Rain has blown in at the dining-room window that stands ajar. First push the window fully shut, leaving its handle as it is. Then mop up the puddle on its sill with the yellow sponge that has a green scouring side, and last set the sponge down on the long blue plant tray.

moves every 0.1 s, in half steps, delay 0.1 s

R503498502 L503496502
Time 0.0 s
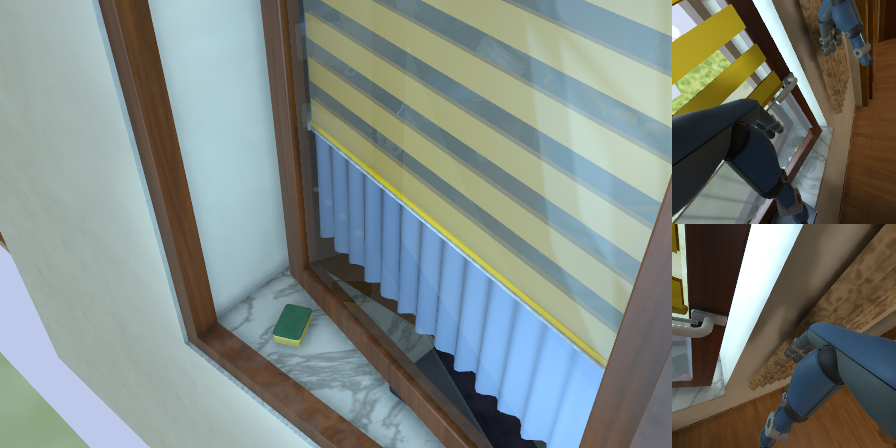C540 R481693606500600500400500496153t526483696i537667699m507668700r478668694e576566680 L542693529500600500600500505153t526517696i537333698m507332700r478331694e636536528

Li499500500m500503500
R503496502 Li496500500m500531498r500517502
Li493500499m501570477r500566490
Li491500499m503586440r502594454
Lm503563432r504580417
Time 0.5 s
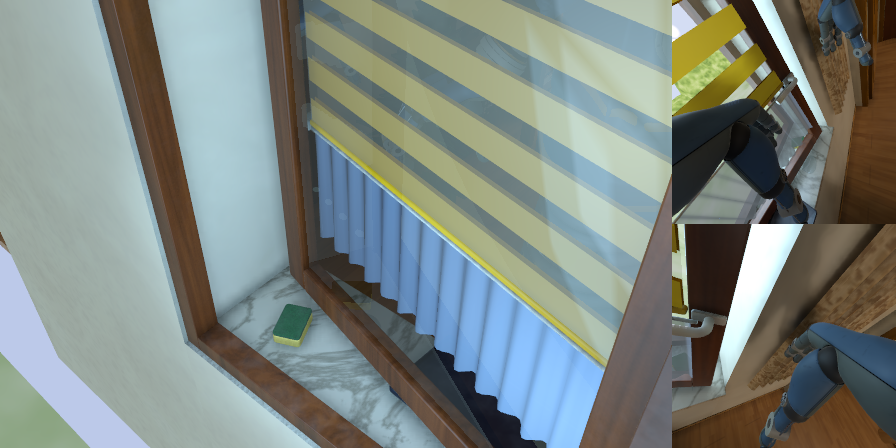C540 R481693606500600500400500496153t526483696i537667699m507668700r478668694e576567680 L542693529500600500600500505132t526517696i532334698m508386687r478377691e637536528

Lm503527451r504538426
L502498504
Lm500502490r500500488
Lm500500493
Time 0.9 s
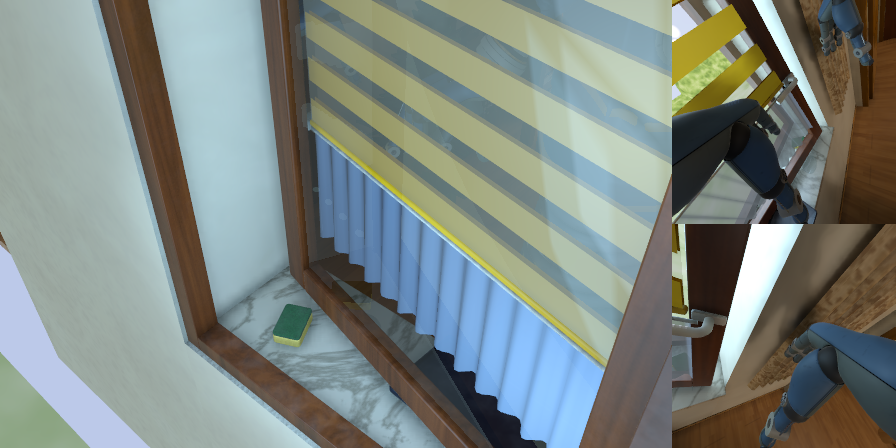C540 R481692606500600500400500496153t526483696i537667699m507668700r478668694e576566680 L542693529500600500600500505110t526518696i527333697m511430626r482436609e637536528

hold
L501500506497502500500t500495501i500508502
L497512513493504502500
L489530524485506503500t500494501i500507502
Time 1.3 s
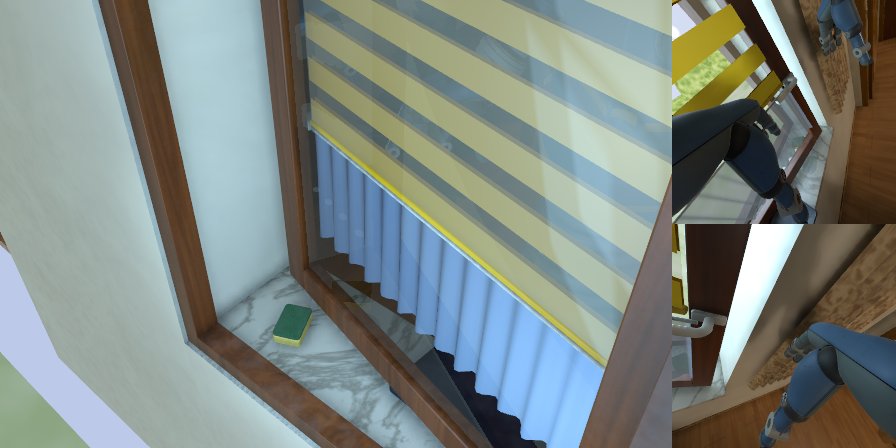C540 R481692606500600500400500496153t526483696i537667699m507668700r478668694e576567680 L541693529500600500600500504106t527516697i527337699m511430620r481436607e636536529

L476556540473512505500t500494502i500510502m500500498r500500498e402534622
L467576553465516506500t500497500i500504500m500501500r501500500e384554655
L459588559461518508500t500495500i500502500m500500501r501500500e378574666
R502498504 L459594559458520508500i499500499m500500501r500500501e383590665
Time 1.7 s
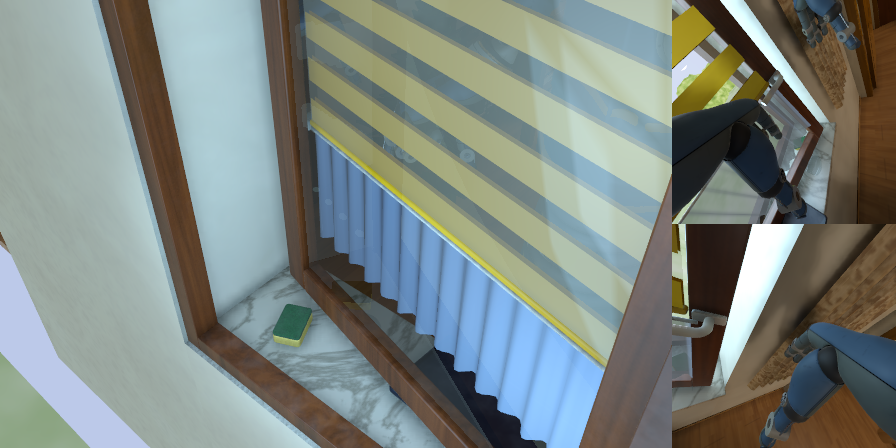C540 R481692606500600500400500496153t526483696i537667699m507668700r478668694e576567680 L537703534497599485600502497094t527509698i527347700m511430619r482436606e625540546

L457598558458522508500t500496500e389604655
L456602557458522508500t500495500i500504500e390612627
L447604555459522511500t500495500i500503500e383614578
L441608553460522509500t500494501i501506501m500500498r500500498e373616533
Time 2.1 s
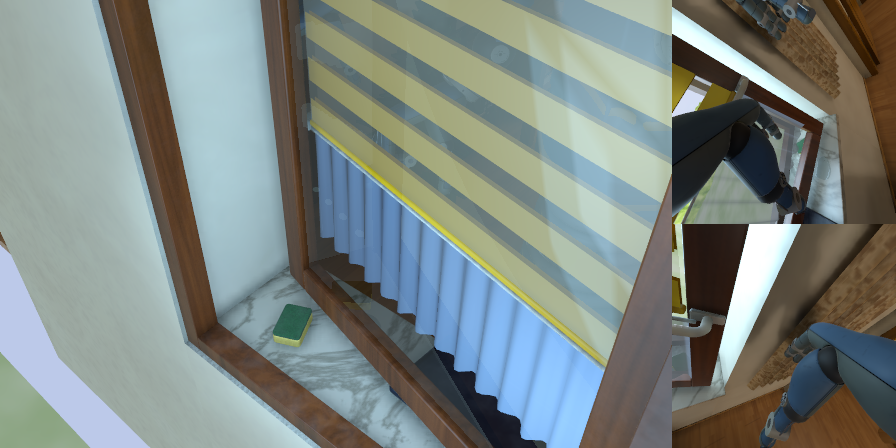C540 R481692607500600500400500496153t526483696i537667699m507668700r478668694e577566680 L528720542491592462599504485088t527503698i526348700m511430620r482436607e608555573

L436610546460520509500t500498500i500502500m500500499r500499500e366620502
L431610543461520508500t500496500i500504500m500500501r500500501e366628486
L428610537463520509500t500498499m500500501r500500501e371638483
L424606535464520510500t500497500i500503500e379644474
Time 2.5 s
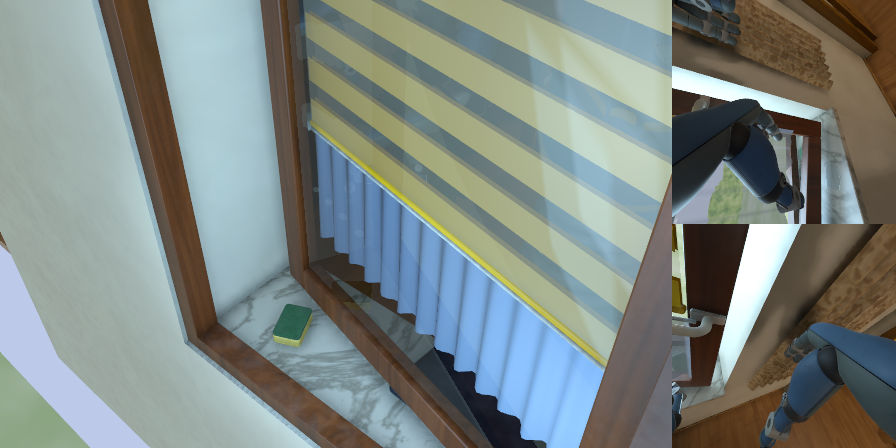C540 R481693607500600500400500496153t526483696i537667699m507668700r478668694e577566680 L515738549482580443596503473080t527498698i527353700m511430619r482435607e588575579

L425602530467520510500t500496500i500503500e387646460
L427586519471518508500t500493500i500506500m500500498r500500498e399632441
L433558498t500499500i500501500m500500501r500500499e418600423
L438530479492508504500t500494500i500506500m500500499r500500499e436564407
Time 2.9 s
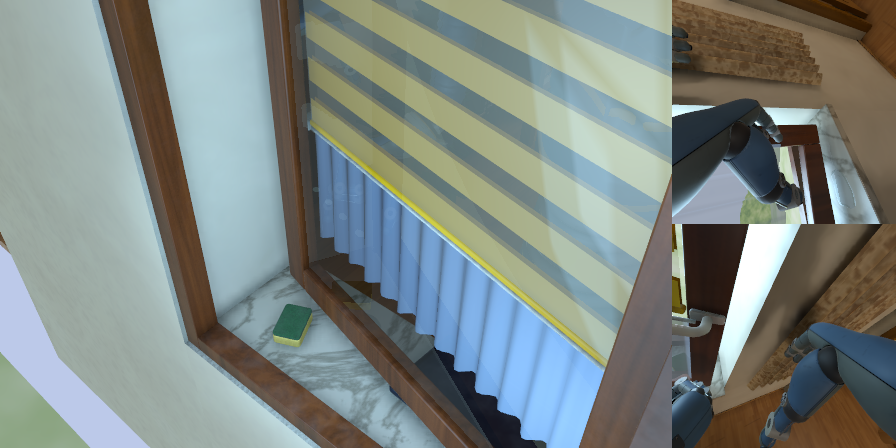C540 R481693607500600500400500496153t526483696i537667699m507668700r478668694e577566680 L504752553474567431594500465074t527494698i527357700m511430619r482435606e570597576

L445510467t500501500i500498500m500500501r500500501e450538395
L444500458e456530381
L437496451e459528371
L424494438e466528387
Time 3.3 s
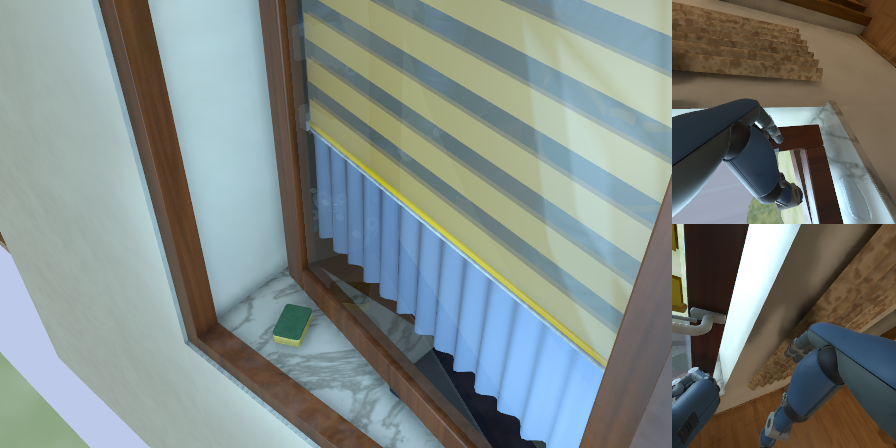C540 R481693607500600500400500496153t526483696i537667699m507668700r478668694e577566680 L494757550472564429592498462070t527492698i527361700m511430619r482435606e562605562

L416494432i499495499e476524410
L416494432i499495499e483524434
L419494434i499496499e486524443
L427494435t500501500
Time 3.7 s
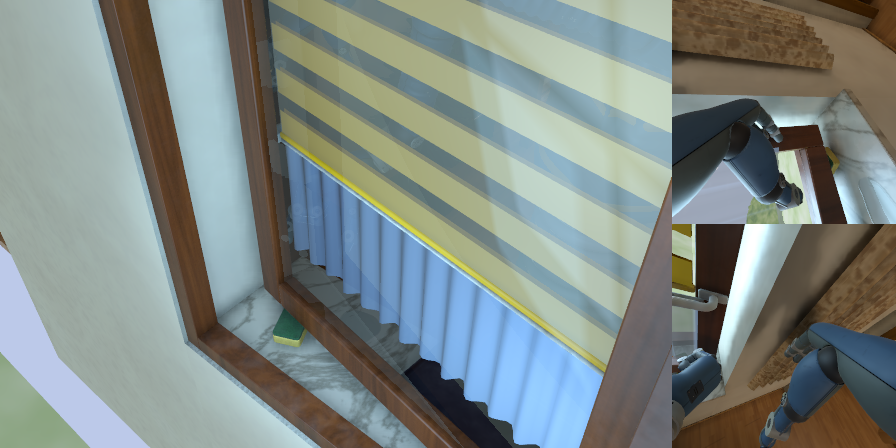C540 R481693606500600500400500496153t526483696i537667699m507668700r478668694e577566680 L479757539472564429592498462073t527493698i527356700m511430620r482435606e558608547

L431494436
L434492438e490526474
L434492438
L439492442i499500500
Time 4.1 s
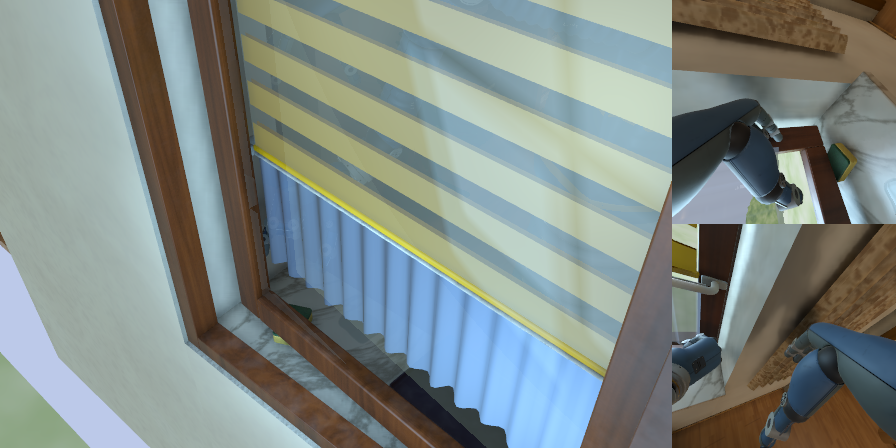C540 R481692606500600500400500496153t526483696i537667699m507668700r478668694e577566680 L467757529472564429592498462075t527493698i526355699m511430620r482435606e557610541

L448492449
L459494458i500501501
L470494467
L477494474i501501500
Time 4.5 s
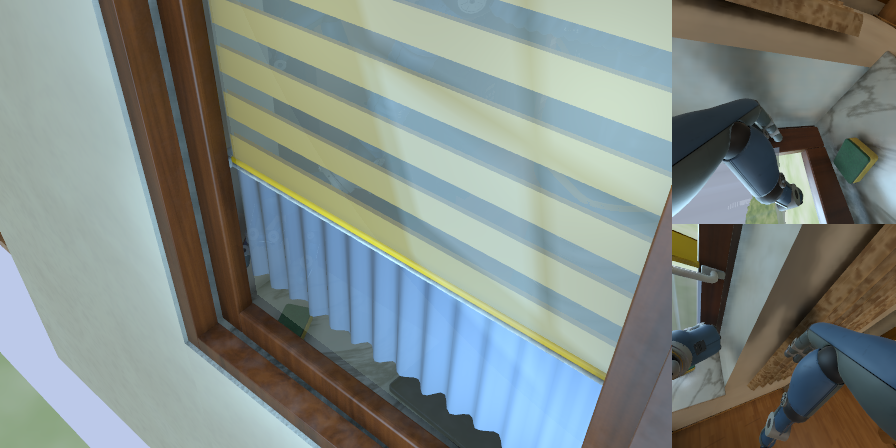C540 R481693606500600500400500496153t526483696i537667699m507668700r478668694e577566680 L457757520472565429592499462075t527494698i526356700m511430620r482435606e556612537

L482494478
L488494483
hold
L497496490
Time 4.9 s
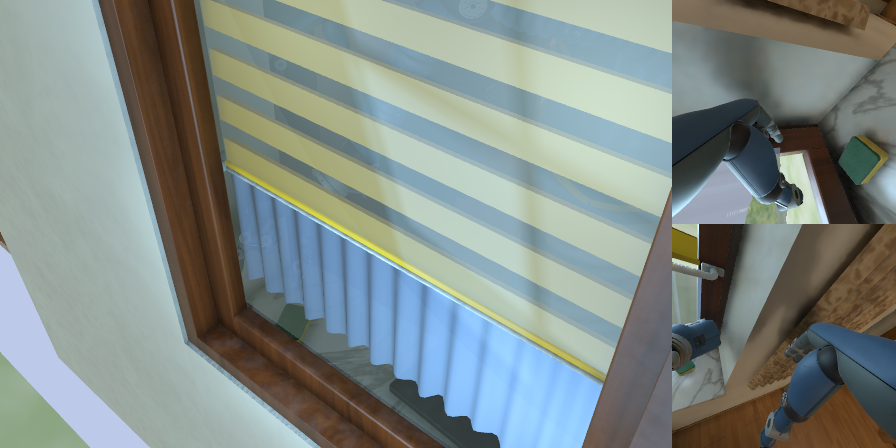C540 R481692607500600500400500496153t526483696i537667699m507668700r478668694e577566680 L454756518471565430592499461073t527494698i527359700m511430620r482435606e555613535

hold
L498496493499498502500
Li498496500
L501498493t500498500i498497500
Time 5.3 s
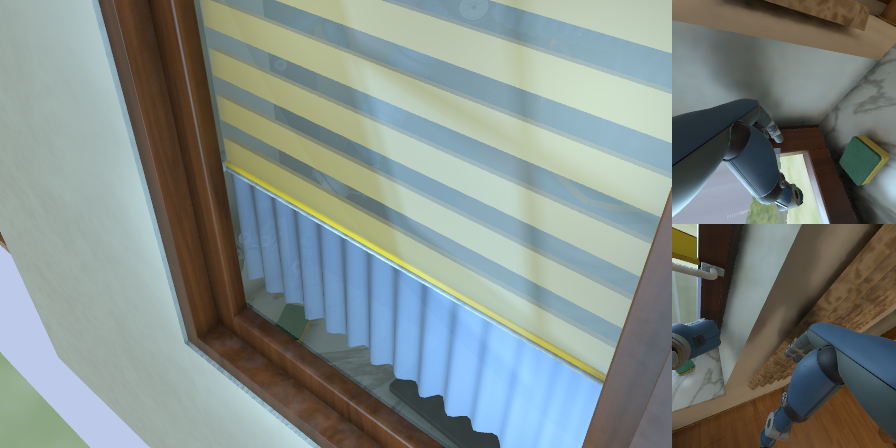C540 R481693607500600500400500496153t526483696i537667699m507668700r478668694e577566681 L454756518470565430592500460073t527494698i528360700m511430620r482435606e555613534

L505506494
L510518497499494502500t500497500i499501500
L520542503500492500500
L530566511500490500500t500492500i501508500m500500497r500500497
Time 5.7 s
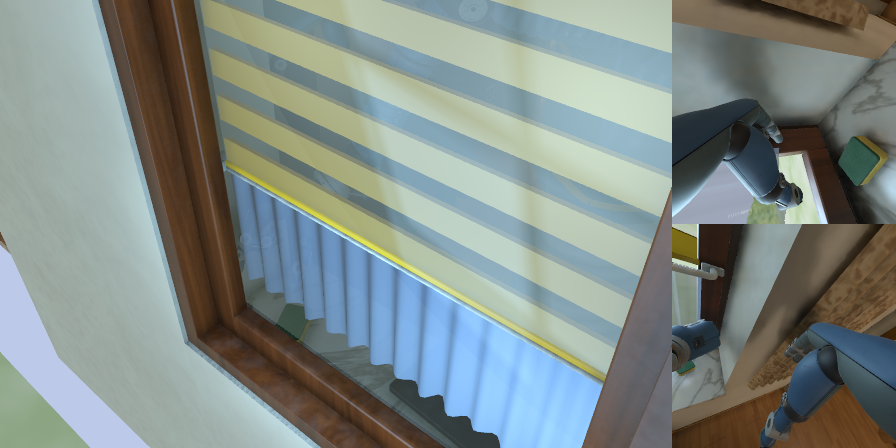C540 R481692607500600500400500496153t526483696i537667699m507668700r478668694e577566680 L454757518469564430592500460071t527492698i526359700m511430620r482435606e555614534

L541584519500492500500t500485500i501516500m500501495r500500495e482584524
L546590526499492502500t501481499i502519499m500501495e483592525
L549590528497492500500t500498500i500501500m500500503r500500503e485598526
L546586529t499501500i499497500
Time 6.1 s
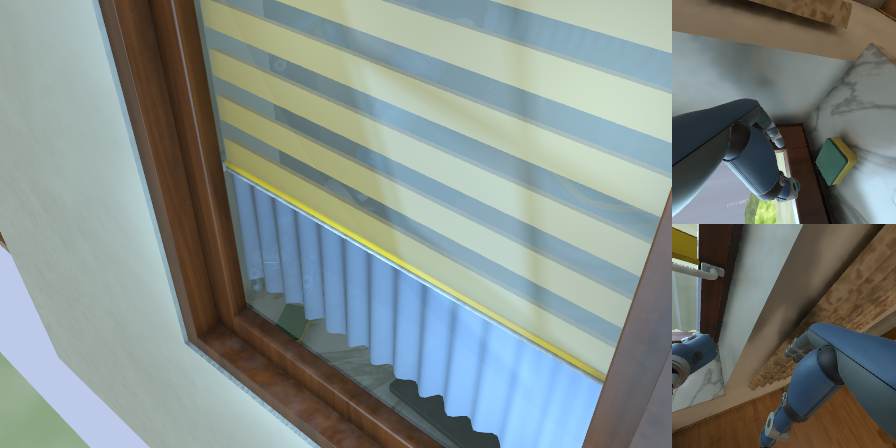C540 R481693606500600500400500496153t526483696i537667699m507668700r478668694e577566680 L461772520474565428594500466045t527475698i528377699m511431615r482435602e553624537

L537568521500496500500t499504500
L527548514500496500500
L517526508
hold
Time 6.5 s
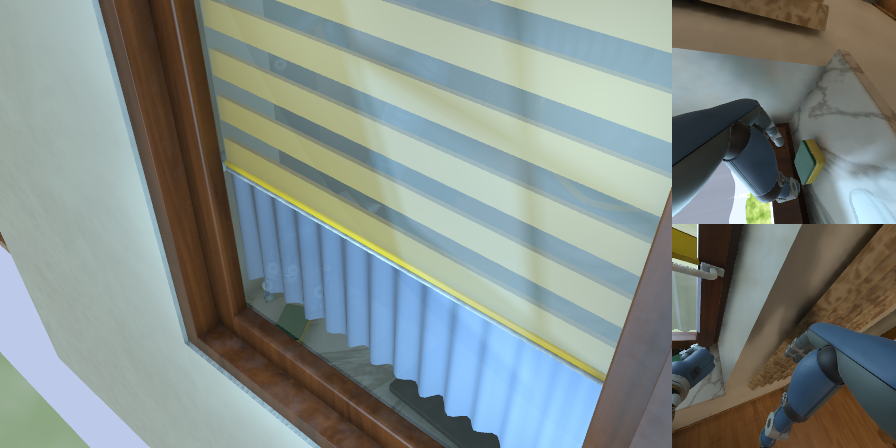C540 R481692607500600500400500496153t526483696i537667699m507668700r478668694e577566680 L467784523476564427595500469052t526479698i526372700m511430620r482435606e551636541

hold
hold
hold
hold
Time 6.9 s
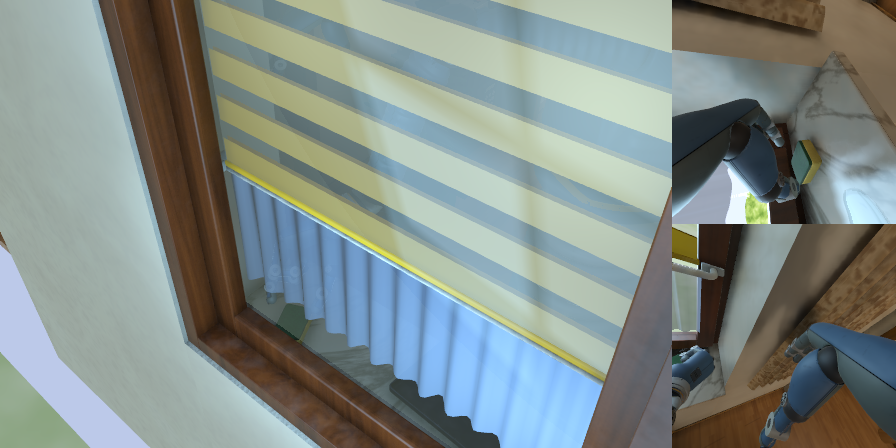C540 R481692606500600500400500496153t526483696i537667699m507668700r478668694e577566680 L467785524476564427595500469052t526479698i526372700m511430620r482435606e551637542

L503494500
L504492501
hold
hold
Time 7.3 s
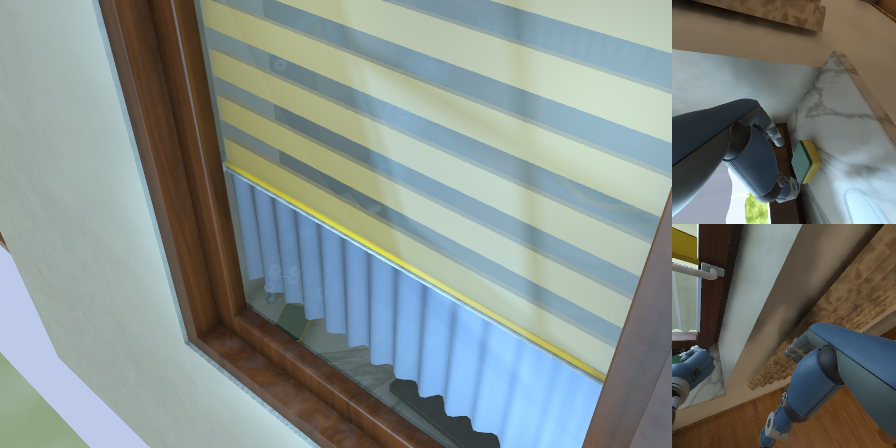C540 R481693606500600500400500496153t526483696i537667699m507668700r478668694e577566680 L467785524476564427595500469052t526479698i526372700m511430620r482435607e551637542

hold
L502506497
L502518494t500499500i500501500
L501536488
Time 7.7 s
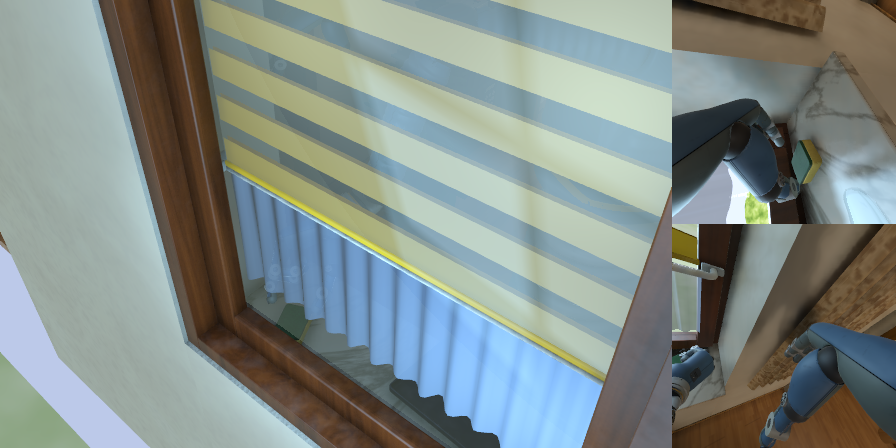C540 R481692606500600500400500496153t526483696i537667699m507668700r478668694e577566680 L467785524476564427595500469052t526479698i526372700m511430620r482435607e551637542

L500546487
L501550486i500501500
L500544484
L501536486502500501500
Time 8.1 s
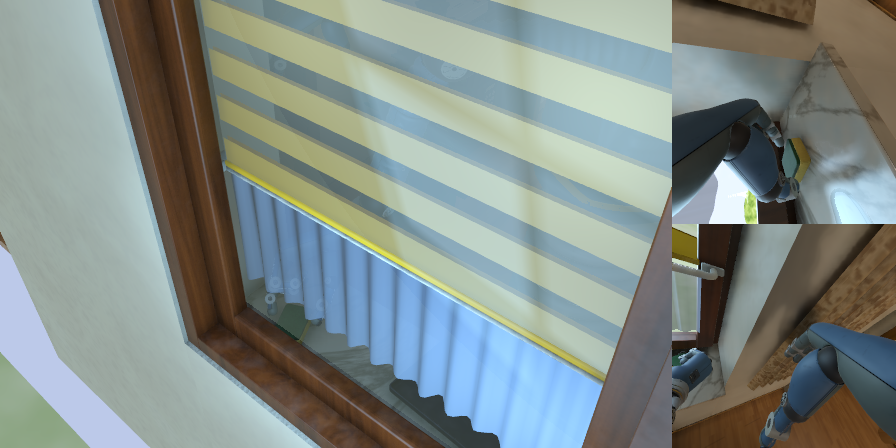C540 R481693606500600500400500496153t526483696i537667699m507668700r478668694e577566680 L467793521477564427595499469051t526478698i527372700m511430620r482435607e551644541

L501526488
hold
L502504497
hold
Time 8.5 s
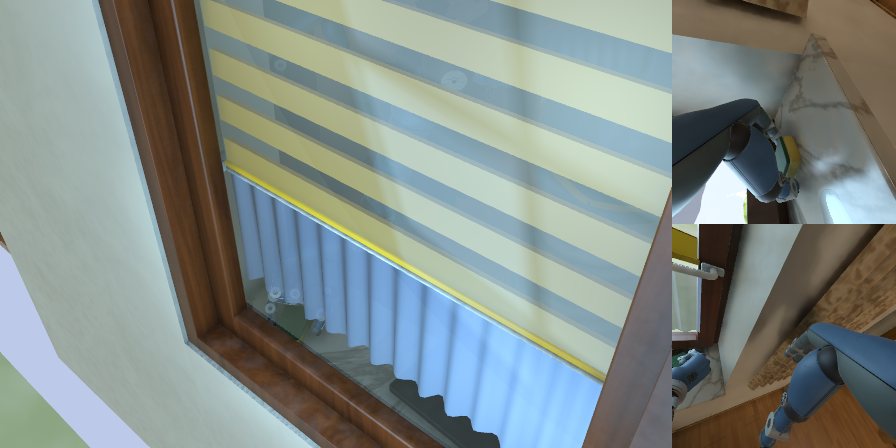C540 R481692606500600500400500496153t526483696i537667699m507668700r478668694e577566680 L466798519477564427595500470050t526478698i527373700m511430620r482435607e551650540

Lt500496500i500504500
Lt500488500i500512500
Lt500488500i500512500
Lt500489500i501511500
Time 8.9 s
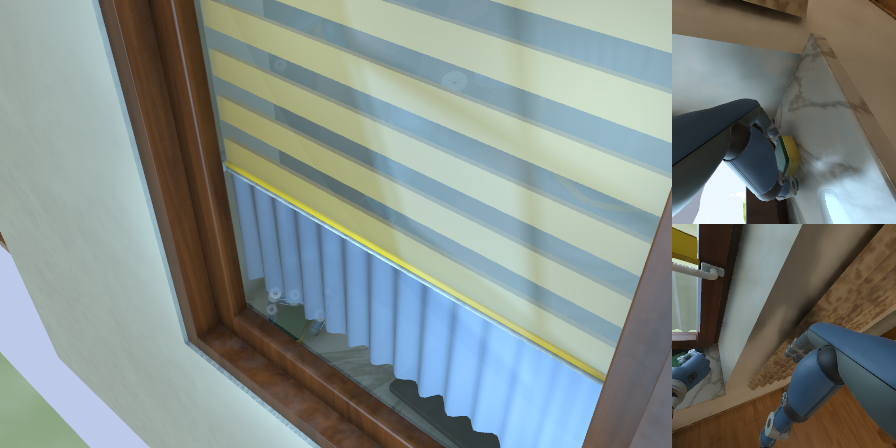C540 R481692606500600500400500496153t526483696i537667699m507668700r478668694e577566680 L466798519477565427595500469040t526471698i527380700m511430620r482435607e551650540

Lt500498500
Lt500497500
Lt500499500i500502500
Lt501489498i501511498m500500498r500500498
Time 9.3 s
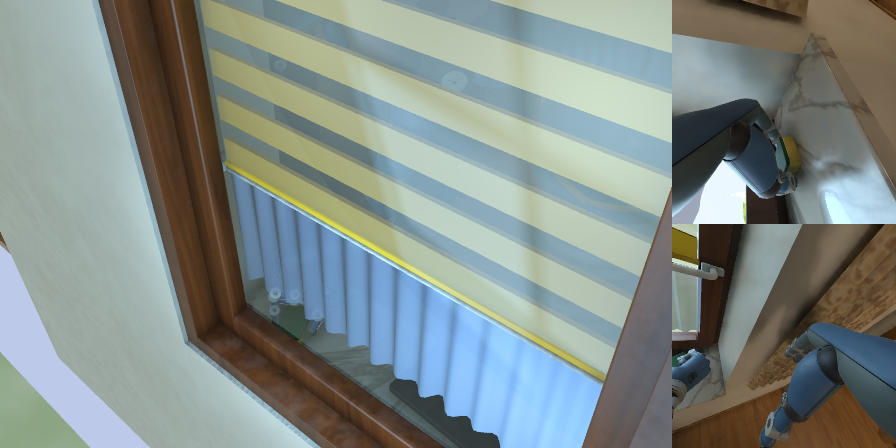C540 R481692606500600500400500496153t526483696i537667699m507668700r478668694e577566680 L466798519477565427595500469034t526468698i527385700m511430620r482435607e551650540

Lt501481497i502520496m500501495r500500495
Lt502477496i503523495m500501495
L504494501t501483497i502517496m500500495r500500495
L504482501t501490498i501510498m500500495r500500495
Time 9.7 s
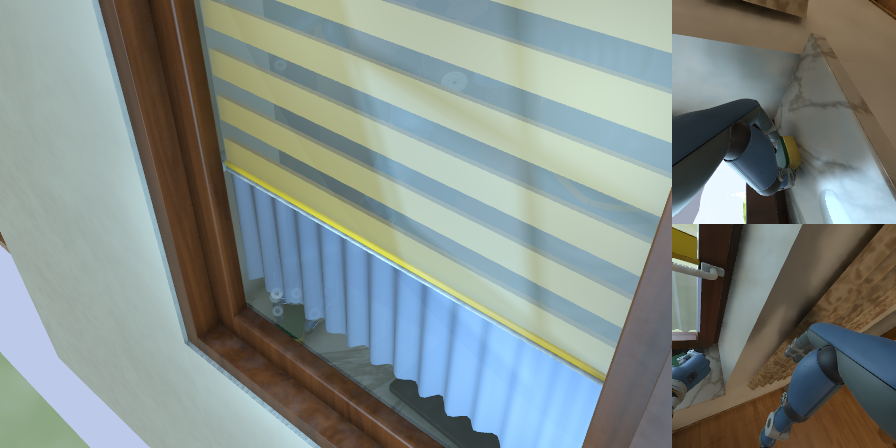C540 R481692606500600500400500496153t526483696i537667699m507668700r478668694e577566680 L466798519477565427595500469016t527456697i529396698m511431615r482435602e551650540

L502468501t500496500i500505500m500500495
L502456501t500498500i500502500m500500495r500499496
L502454501t500499500i500502500m500500495r500499496
L503464500m500500495r500499496
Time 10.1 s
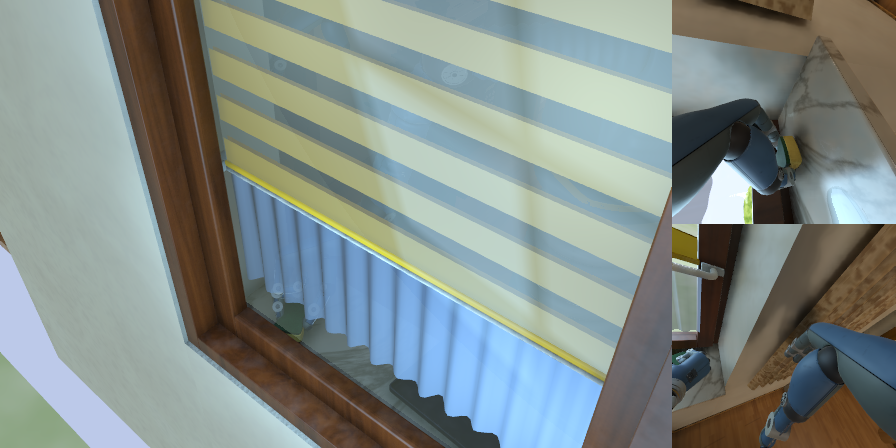C540 R481693606500600500400500496153t526483696i537667699m507668700r478668694e577566680 L466794519476565427595500469019t527457697i528395699m511431608r482435596e551646540

Lt500498500i500503500m500498498r500498498
Lt500498500i500502500m500499502r500499501
Lm500499505r500500504
Lt500497500m500500506r500501505
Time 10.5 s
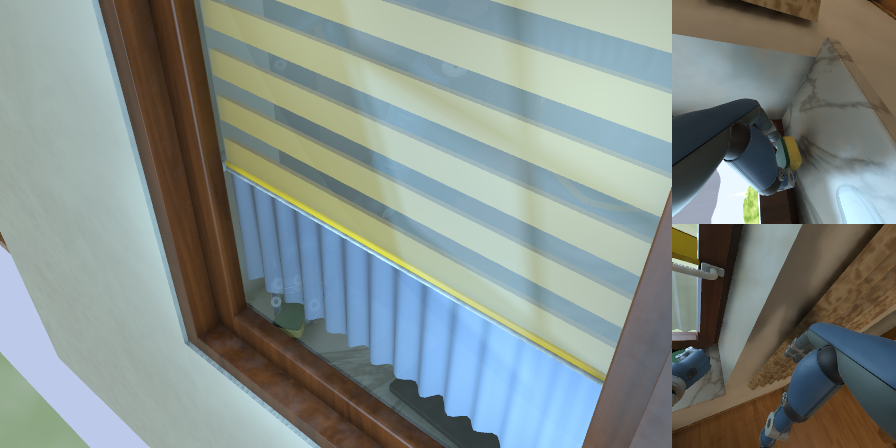C540 R481692606500600500400500496153t526483696i537667699m507668700r478668694e577566680 L466791519477565427595500469024t526461698i528392700m511430606r482433594e551642540

Li500503500m500500506r500501505
L509498502499502502500t500497500m500500505r500501505
L520500503499508502500m500500504r500501504
L541502509499518502500i501505499m500500503r500501503e500504484
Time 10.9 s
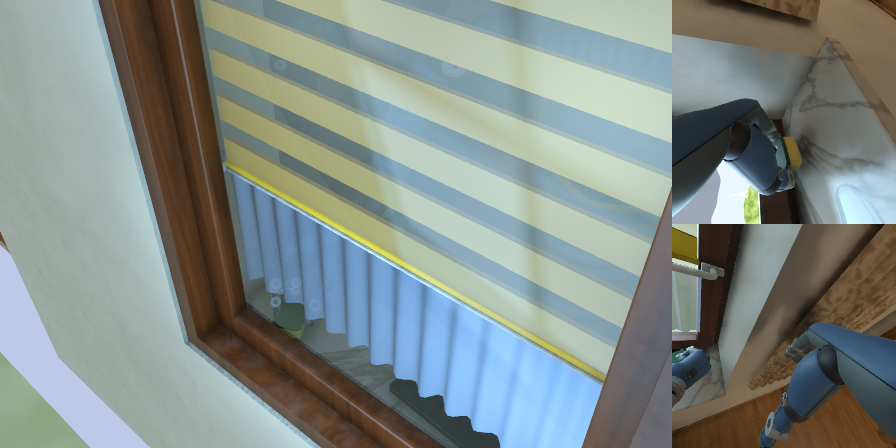C540 R481692606500600500400500496153t526483696i537667699m507668700r478668694e577566680 L467791519476564427595500469026t526462699i527390701m511430613r482435601e551642540

L566506513500530500500t501495499m499500503e499496472
L585510518498540499500r500500502
L595514518498544499500
L596516520498544499500t500496499m500500501
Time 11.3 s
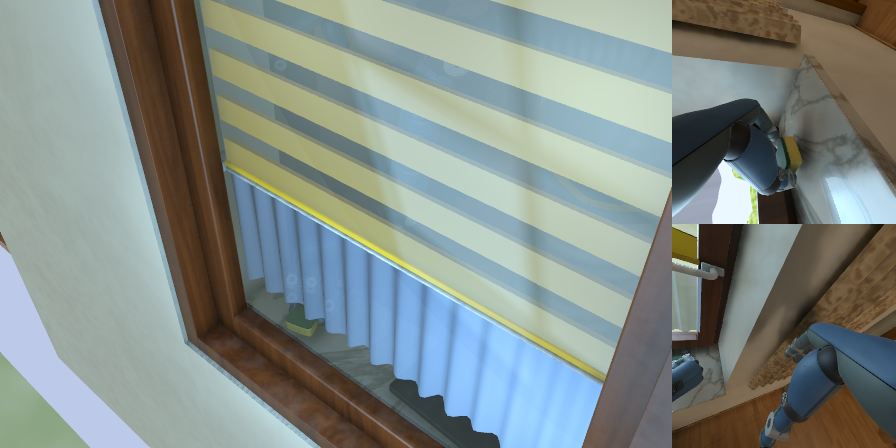C540 R481693606500600500400500496153t526483696i537667699m507668700r478668694e577566681 L477792522463564433588500452025t526461698i528391701m510430617r482435604e551640536

L595520518498540499500
L586524517500530497500m500500501
L571528513e500534484
L558524500498506499500e500534487
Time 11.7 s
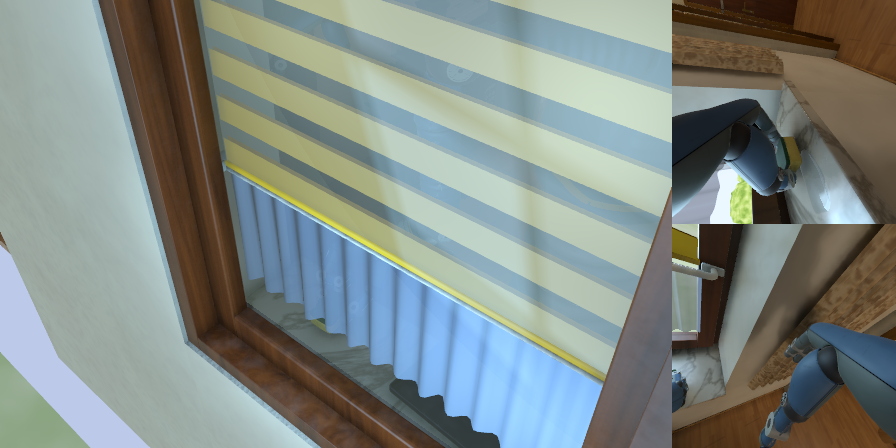C540 R481692606500600500400500496153t526483696i537667699m507668700r478668694e577566681 L491795526448564443574501433025t526462698i528391701m511430617r482435604e551641532

L553518481e500526480
L553506465r500500501e500514480
L555500456
L555500452
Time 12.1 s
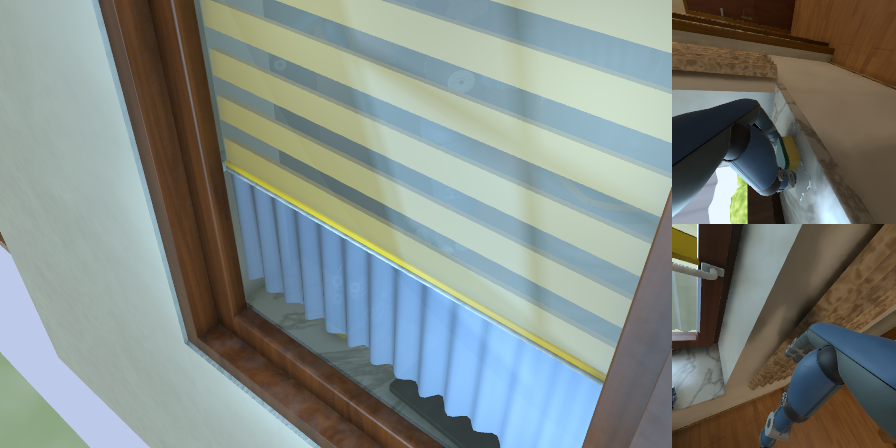C540 R481693606500600500400500496153t526483696i537667699m507668700r478668694e577566680 L499798523447564443573500432025t526462698i528391701m511430617r482435605e551645529

L555500452
L556500460
L557500476
L544500502
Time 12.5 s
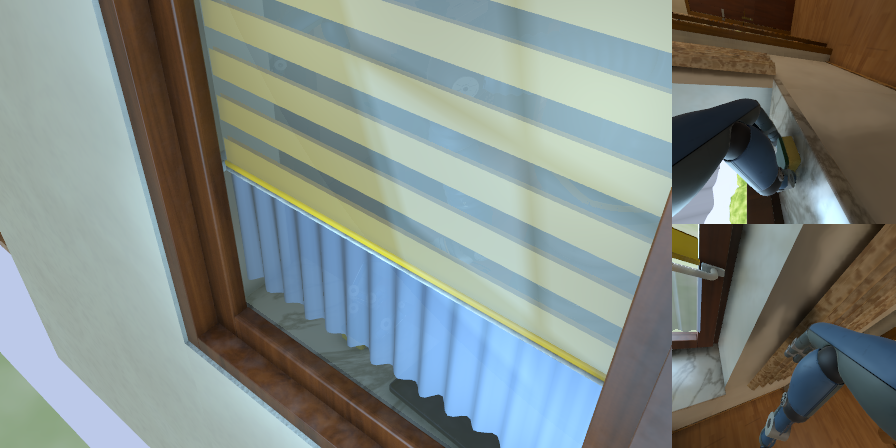C540 R481692606500600500400500496153t526483696i537667699m507668700r478668694e577566681 L509798515447564444573500432025t526462698i528390701m511430617r482435605e551646525

L519498528
L490498545
L468498554
L455498554
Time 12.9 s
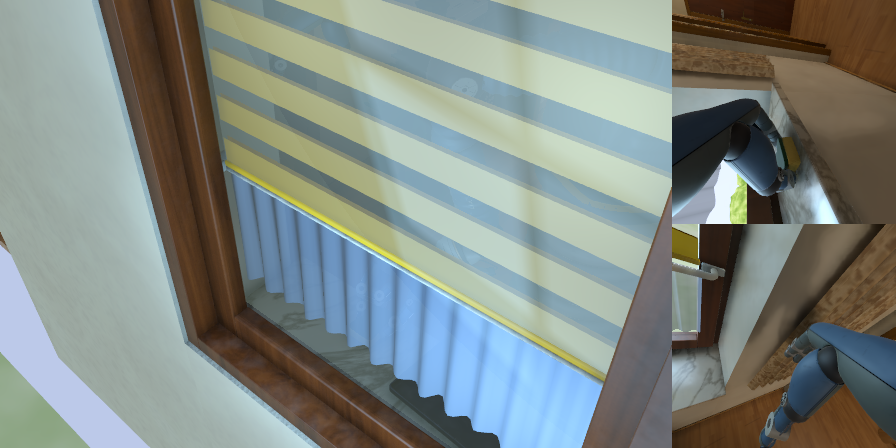C540 R481692606500600500400500496153t526483696i537667699m507668700r478668694e577566681 L511799519448564443574500432025t526462698i528391701m511430617r482435605e551647526

L452496551e499492524
L448494551
L447490548
L444474535
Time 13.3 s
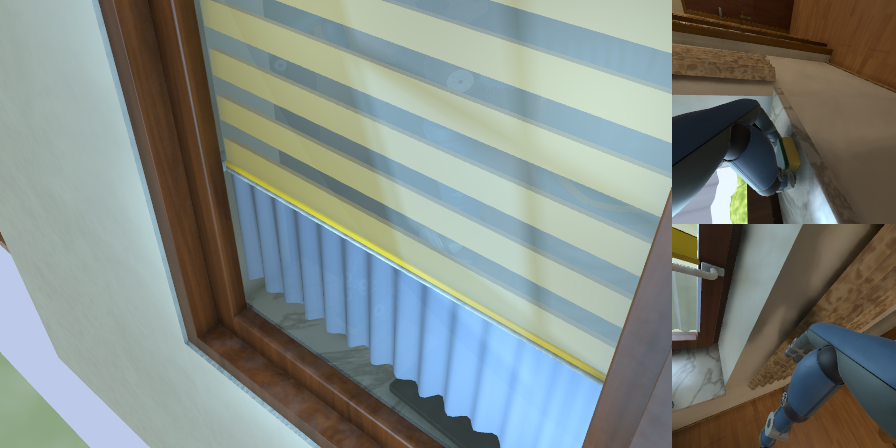C540 R481693606500600500400500496153t526483696i537667699m507668700r478668694e577566680 L503799527448563442574499433025t526462698i528392700m511430617r482435605e551646532

L441448520
L445434505
L454436500
L470454497
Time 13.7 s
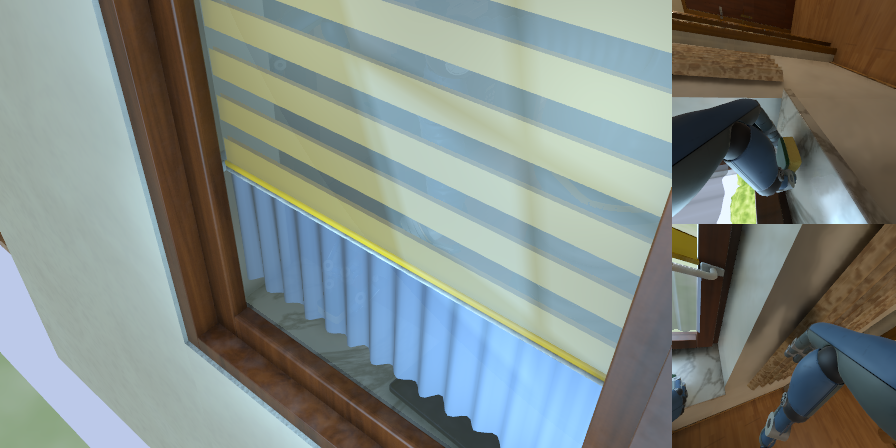C540 R481692606500600500400500496153t526483696i537667699m507668700r478668694e577566681 L493791530448563442574499433025t526462698i528391701m511430617r482435605e551639535

hold
L496488499
hold
hold
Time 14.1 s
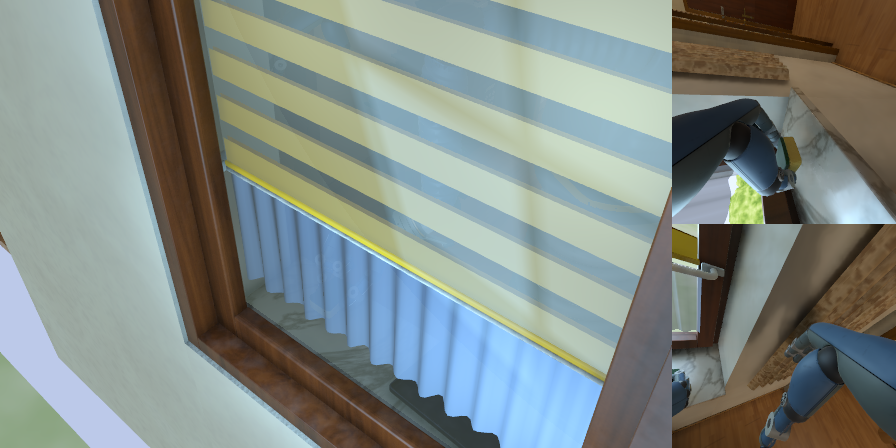C540 R481692606500600500400500496153t526483696i537667699m507668700r478668694e577566681 L490787530448564443574499432025t526462698i528391701m511430617r482435605e551633534

hold
hold
L515496491
L528496477
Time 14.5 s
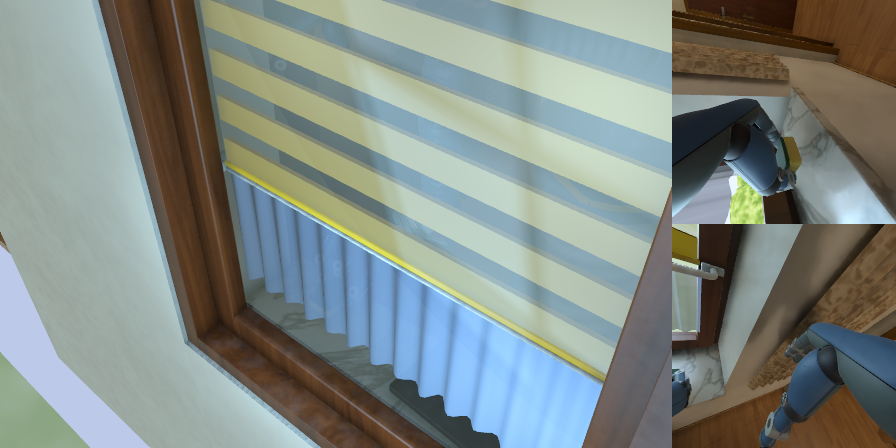C540 R481692606500600500400500496153t526483696i537667699m507668700r478668694e577566681 L490787530448564443574500432025t526462698i528391701m511430617r482435605e551633534

L555498452
L577498434502500501500e501510447
L594500419e502512433
L601500409e504518427
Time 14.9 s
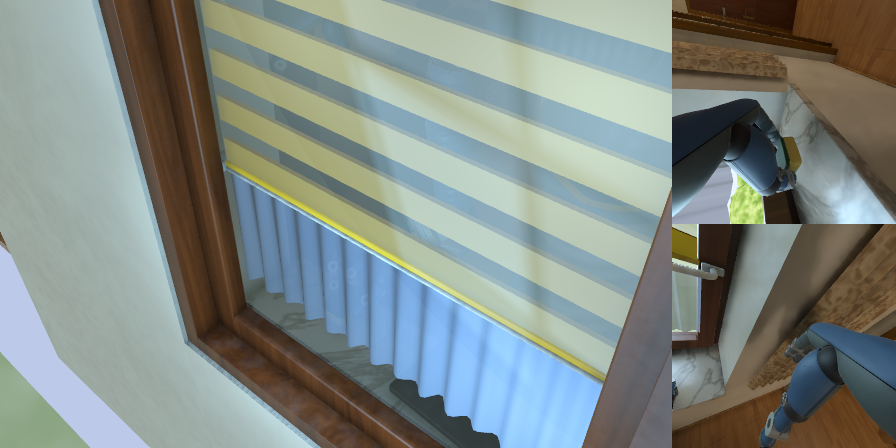C540 R481692606500600500400500496153t526483696i537667699m507668700r478668694e577566681 L499787522448564444574500432025t526462698i528391701m511430617r482435605e552633530

L603502408
L604502409
L606502410
L606500410
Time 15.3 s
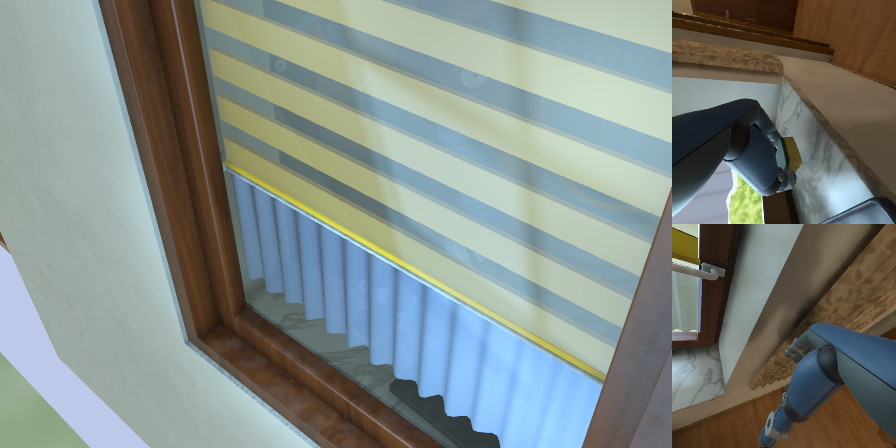C540 R481693606500600500400500496153t526483696i537667699m507668700r478668694e577566680 L516787507447564445573501432025t526462698i528391701m511430617r482435605e552636517

L604500409
L604500409498498499500e515534435
L604500409e519536431
L604502409
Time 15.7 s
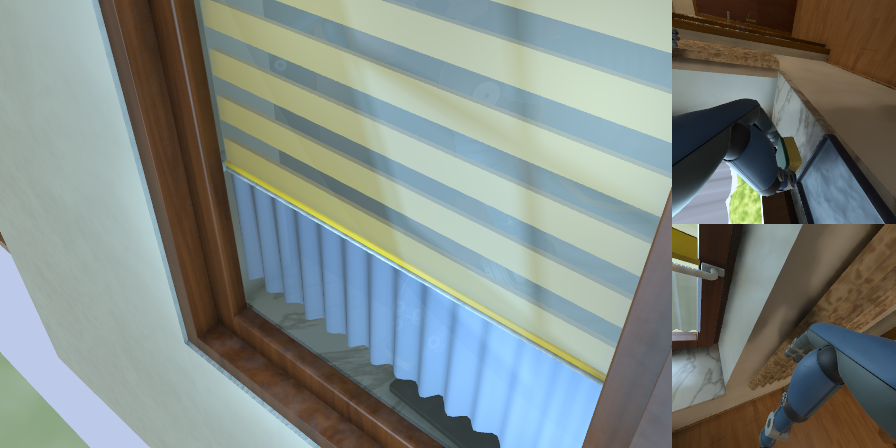C540 R481693606500600500400500496153t526483696i537667699m507668700r478668694e577566681 L533788491447565445573501432025t526462698i528391701m511430617r482435605e554641507

L602508412
L594516419
L577530434
L559540450
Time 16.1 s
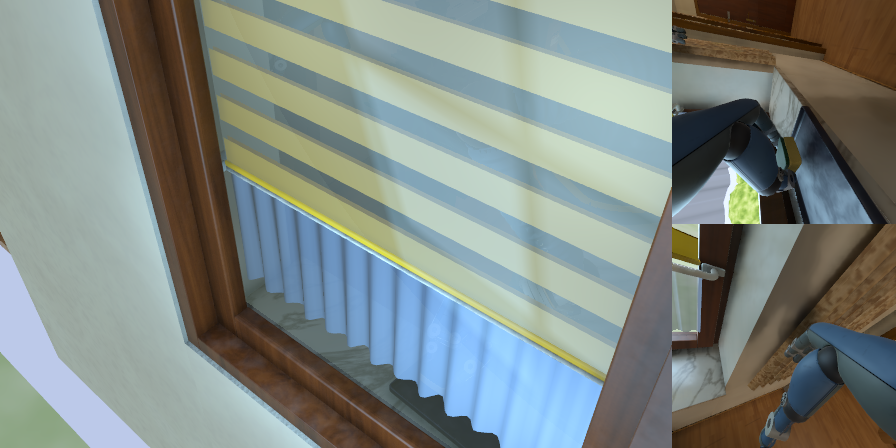C540 R481692606500600500400500496153t526483696i537667699m507668700r478668694e577566681 L549789477447565445573501432025t526462698i528391701m511430617r482435605e558648495

L537542468
L522536484t501496500
Lt500503500i499496500m500500501
L506508499t501515500i499483500m500500502r500500501
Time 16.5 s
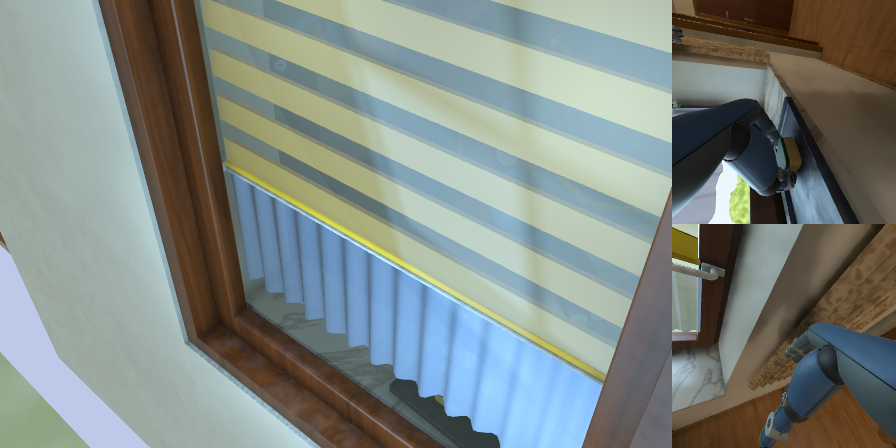C540 R481693606500600500400500496153t526483696i537667699m507668700r478668694e577566681 L555797471447564444573501432026t526462698i528391701m511430617r482435605e561659490

Lt501522499i499477499
L503498502t501521499i499477498
Lt500512500i499487499
Li500495500
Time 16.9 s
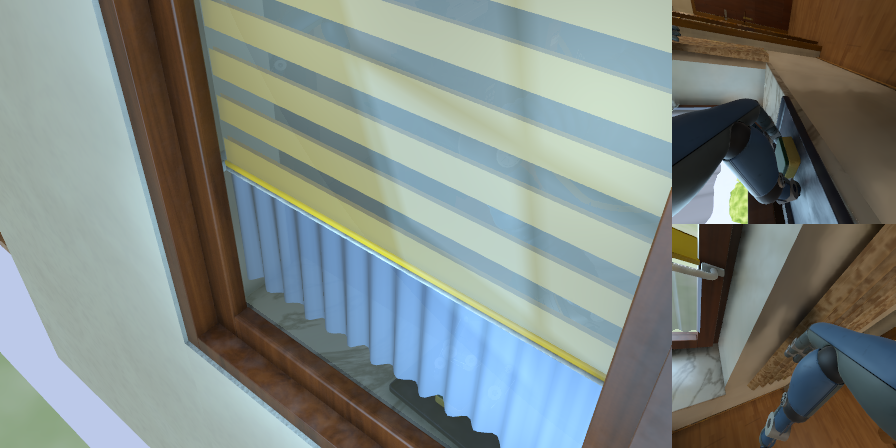C540 R481692606500600500400500496153t526483696i537667699m507668700r478668694e577566681 L555797471448564444574501432061t527485698i526366699m511430619r482435606e561660490

hold
Li500501500
hold
hold
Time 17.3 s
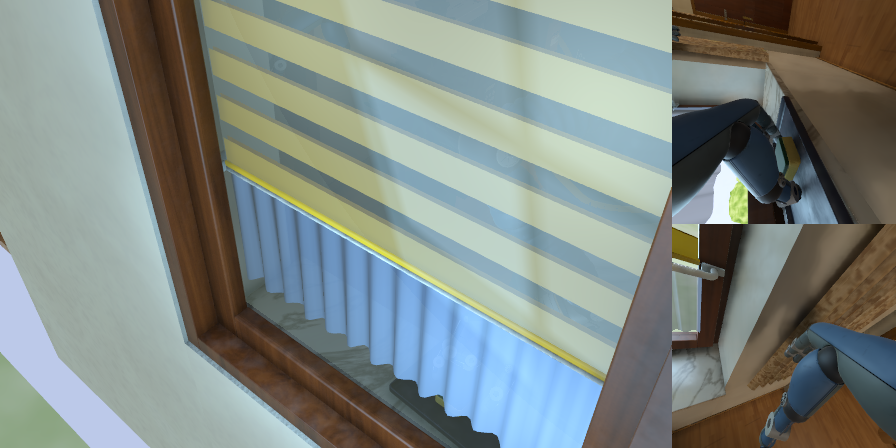C540 R481692606500600500400500496153t526483696i537667699m507668700r478668694e577566681 L555797471448564444574501432064t526487698i526364700m511430619r482435606e561660490

hold
hold
hold
L502496504
